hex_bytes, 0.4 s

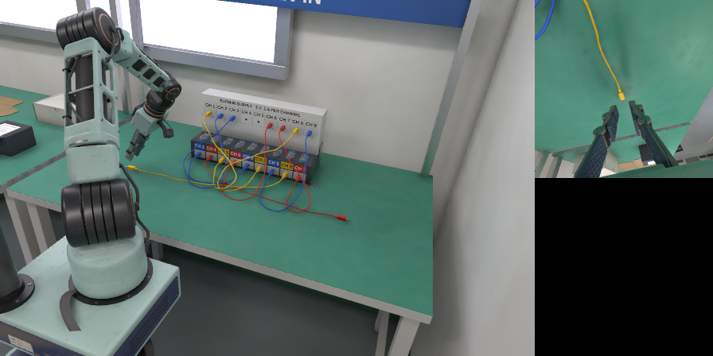R -399 603 1159, -47 87 17, -33 1 -94, 26. Base. Camera 674, 3 50 86, 100 -6 0

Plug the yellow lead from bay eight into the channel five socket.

82F805868800800800CFD800800800
